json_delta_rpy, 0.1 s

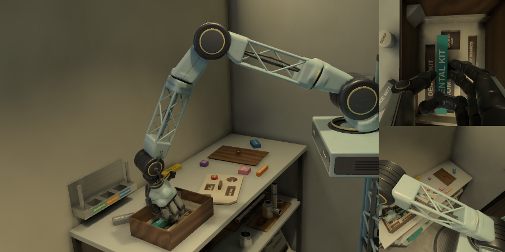R 724 7 45, -8 -34 -94, -86 49 -10, 23, tips 0 -24 176, 30 28 179, 0 22 180, -30 -25 119. Camera 395 1313 838, 16 -94 -31, -99 -14 -6

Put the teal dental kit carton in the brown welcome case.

{"arm": {"grip": 0.22, "middle": {"middle_x": 0.0, "middle_y": 1.8, "middle_z": 0.1}}}
